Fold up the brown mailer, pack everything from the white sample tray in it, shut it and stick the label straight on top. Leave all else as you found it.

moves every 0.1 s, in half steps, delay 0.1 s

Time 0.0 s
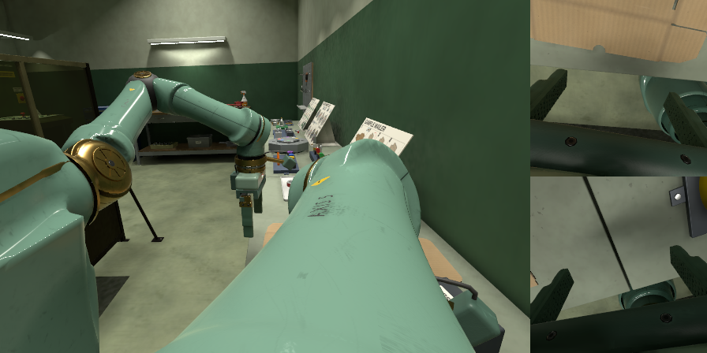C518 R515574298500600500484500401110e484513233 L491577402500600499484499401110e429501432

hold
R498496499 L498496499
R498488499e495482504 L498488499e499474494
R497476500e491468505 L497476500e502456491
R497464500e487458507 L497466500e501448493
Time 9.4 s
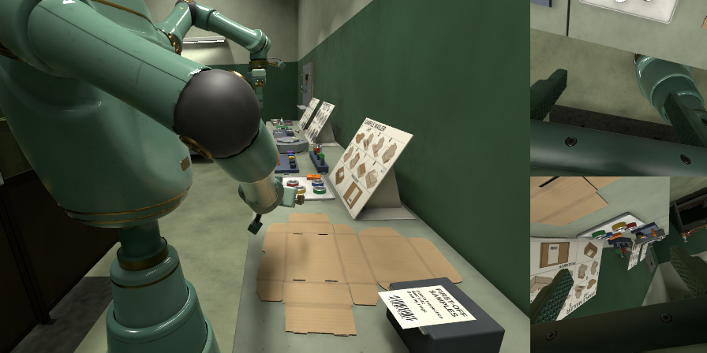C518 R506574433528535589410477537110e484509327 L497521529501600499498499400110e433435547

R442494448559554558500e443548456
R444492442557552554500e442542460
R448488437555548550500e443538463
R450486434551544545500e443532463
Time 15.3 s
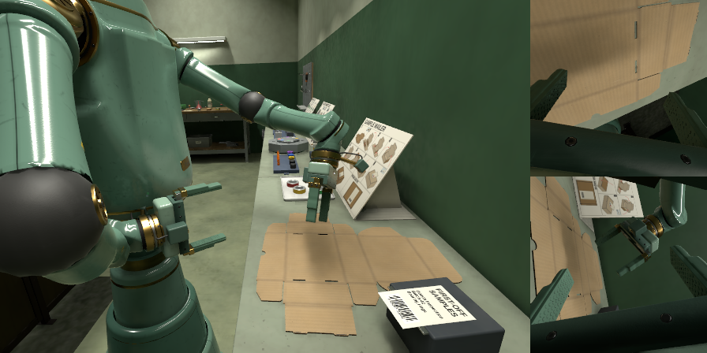C518 R475564391585499553500400500110e450526307 L528577401482590461461457418110e490517476

R495632494499500502500e472558549 L479594494
R496624495499500502469e477556556 L487574497501500498460
R498604499e477548553 L493554499500500500476
R503580502498502503476e482536547 L494536501
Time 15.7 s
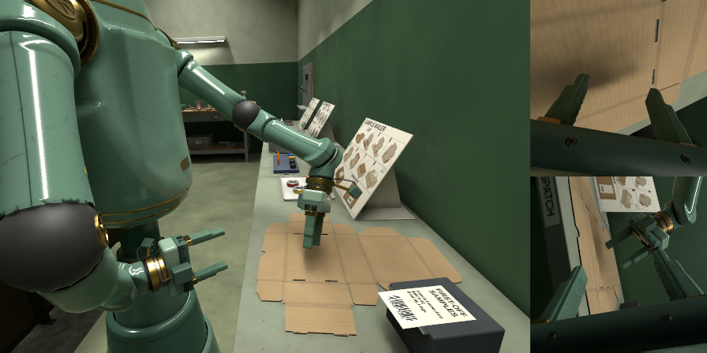C518 R475588390585499553499400499064e445536316 L524594400482591462461458418058e486522471

R519552512e498524539 L479520501
R533530520e513514533 L459508501
R526514515 L445508503
R509504507 L440508502
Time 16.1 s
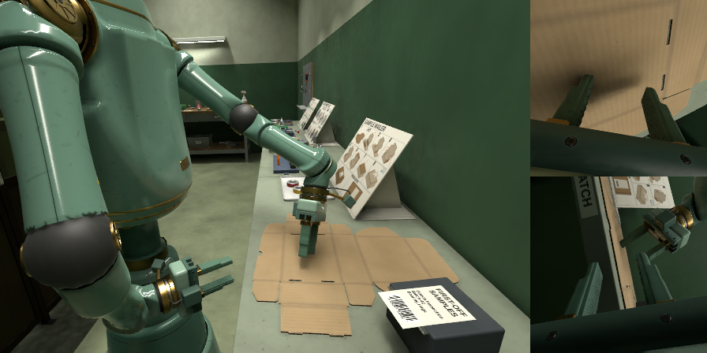C518 R478601393585500552500400500040e444542325 L520598400483591462460458418056e484525472

R500500500 L438506502
L436506501
L440506502
L445506503
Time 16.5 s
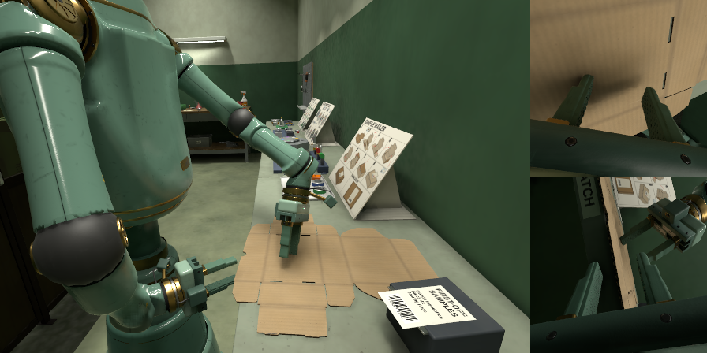C518 R480602393585501552501400500040e444542326 L508598400483591462460459418056e481529482

L462506501
hold
L491508498
L493506499
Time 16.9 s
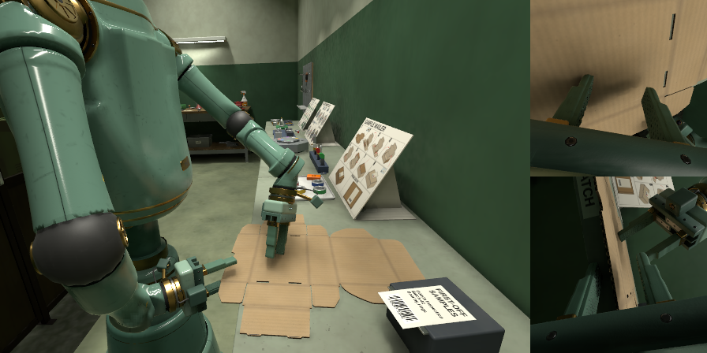C518 R480601393585501552501400500040e444542326 L503598400483591462460459418056e480530484

R500500500500500500460
R498502499
R498506499 L496500502
L507464521492500507500
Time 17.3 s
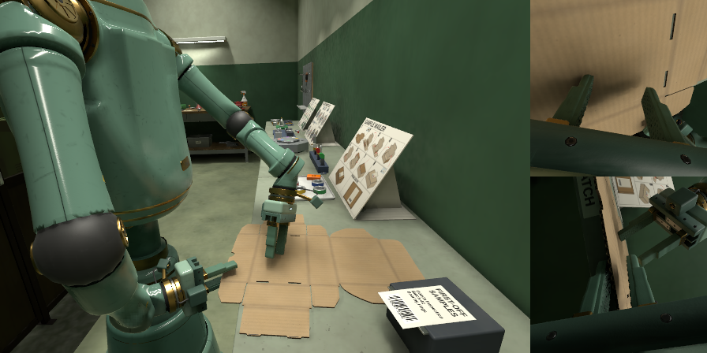C518 R480602393585501552501400500004e444542326 L502598400483591462460459418055e480530484

L521422542485500509500
L528402565481498511500
R498498503501500498500 L526404581481498515500
R492488507507500498500 L525408592482498517500
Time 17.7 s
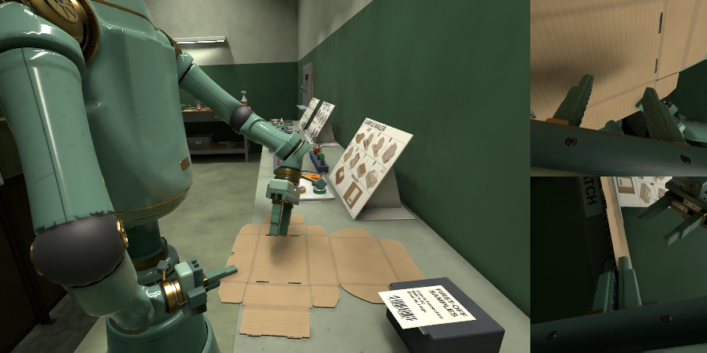C518 R480602393585501552501400500003e444542326 L506583411478586453464448422056e482525501

R489476511514498498500 L521412600483498515500
R482462517525496497500 L521418607485498513500
R475450519534494496500 L521422610485498513500
R471446518535494497500 L526426606483498515500
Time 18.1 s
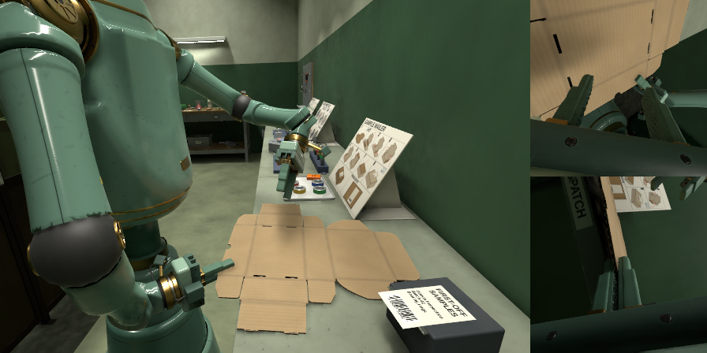C518 R477598395584494553499400490003e443542326 L511567429471578444470437428056e480518516

R472446516535494497500 L534432597482498517500
R479456511529494495500 L544456567477496520500
R482466507522496497500 L553480536472496524500
R488480503514498498500 L554502512476496522500
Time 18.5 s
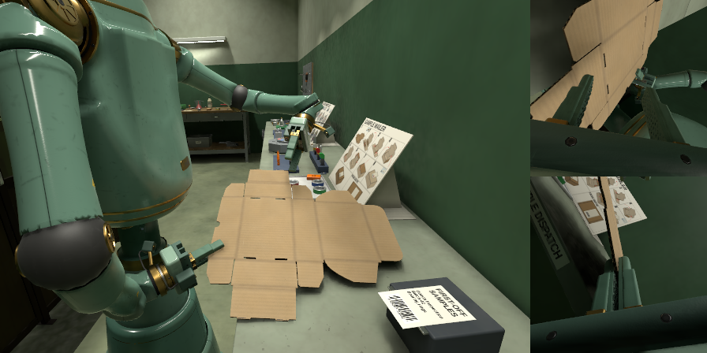C518 R472587399582480554499406466003e440543325 L518554449465566433480425437056e477511526

R494490501508498499500 L547514498479498517500
R497494500 L542520492482498514500
R497494500503500500500 L542520492483496512500e534514420
R497494500504500498500 L543520493486496512500e540506402
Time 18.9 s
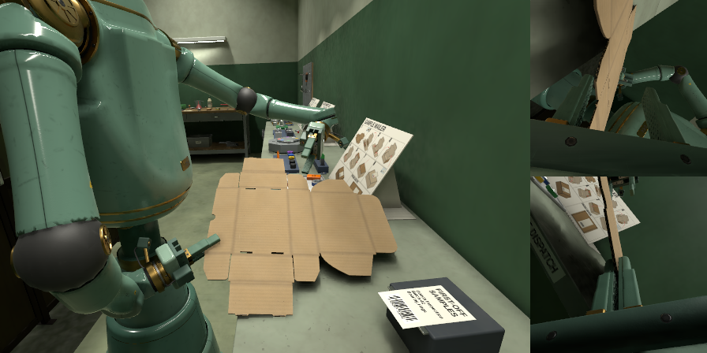C518 R470584399581476554499409460003e439543325 L529557450458548423492413451056e484513514

L526516492490498510500
hold
L501500498
hold
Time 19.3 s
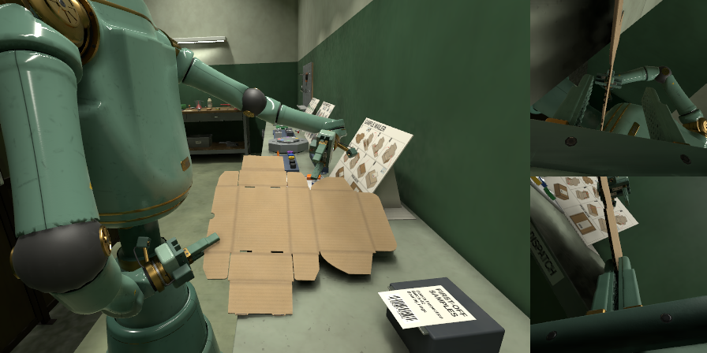C518 R470584399581474553499409458003e439543325 L535560449457538419499409458056e490514499

L500500500
hold
L484520475499498504500
L463546443497494513490e472552478
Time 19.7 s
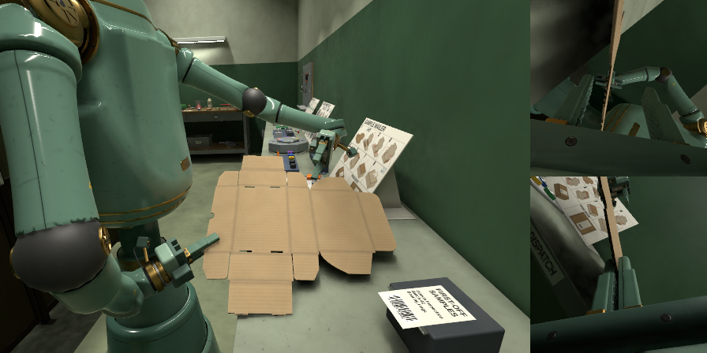C518 R470584399581474553499409458003e439543325 L535560449457539419499410457056e490514499

L455550430499494514500e463564469
L465534437501496506460e469552478
L479518461500500500460e480528490
L491506485500500500484
